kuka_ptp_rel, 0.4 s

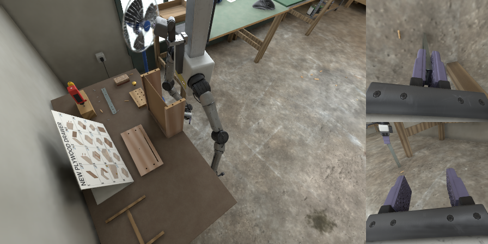R joints 14 3 -135 63 -93 -74 -50, 54 106 274, 51 86 0, 86 -51 0, 60. L joints -20 42 15 45 43 -58 -48, 74 722 228, -25 12 -96, 16 98 8, 8. Torso joints 11. Base. Camera 503 888 1700, -25 -47 -85, -92 40 5

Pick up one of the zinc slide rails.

L: PTP_REL {A1 -5.91, A2 -2.81, A3 1.96, A4 11.19, A5 -2.31, A6 -4.45, A7 12.81}
L: GRIP(0.0)
